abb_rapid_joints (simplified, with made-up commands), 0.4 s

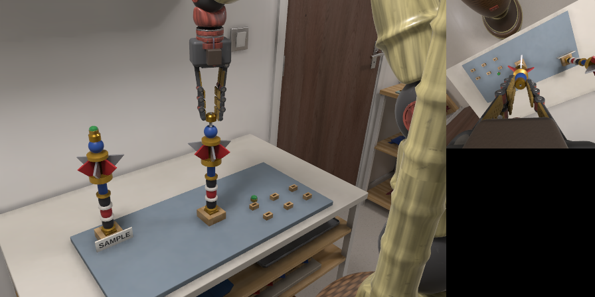R joints -3 7 16 84 0 74 -157, 594 34 1126, 0 0 -100, 33 94 -1, 26. Torso joints 139. Base. Camera -172 520 1471, 74 -51 -44, -56 -83 1
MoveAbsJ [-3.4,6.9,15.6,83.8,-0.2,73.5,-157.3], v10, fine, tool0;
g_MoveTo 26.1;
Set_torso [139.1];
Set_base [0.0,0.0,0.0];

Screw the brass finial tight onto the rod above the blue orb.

MoveAbsJ [-3.4,6.9,16.4,84.5,-0.3,71.8,-157.3], v30, fine, tool0;
g_MoveTo 0.2;
Set_base [-0.1,0.1,0.0];
